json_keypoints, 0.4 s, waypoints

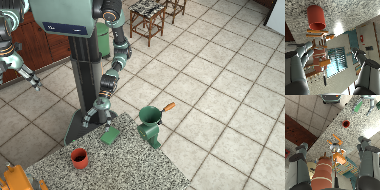R 623 2 1442, 0 0 -100, 0 100 0, 126, tips 0 -75 146, 12 74 147, -12 74 147. L 527 238 1079, 88 -10 -47, 22 95 20, 104, tips 0 61 146, 12 -60 147, -12 -60 147. Camera 1259 516 2170, -67 -5 -74, -12 99 4
{"right": {"points": [622.8, 2.5, 1561.9, 622.6, -70.8, 1442.0, 622.6, 75.3, 1441.7], "thumb": [0.0, -74.9, 145.6], "index": [11.5, 73.6, 146.7], "middle": [-11.5, 73.6, 146.7]}, "left": {"points": [421.5, 250.2, 1135.4, 540.5, 296.8, 1091.9, 513.0, 178.7, 1066.6], "thumb": [0.0, 61.2, 145.9], "index": [11.5, -59.8, 146.6], "middle": [-11.5, -59.8, 146.6]}}

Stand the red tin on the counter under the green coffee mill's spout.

{"right": {"points": [623.4, 2.6, 1562.4, 623.2, -70.6, 1442.5, 623.3, 75.5, 1442.3]}, "left": {"points": [464.0, 200.6, 1082.5, 562.9, 241.4, 1000.0, 534.9, 120.5, 999.9], "thumb": [0.0, 61.5, 145.9], "index": [11.5, -59.9, 146.5], "middle": [-11.5, -59.9, 146.5]}}
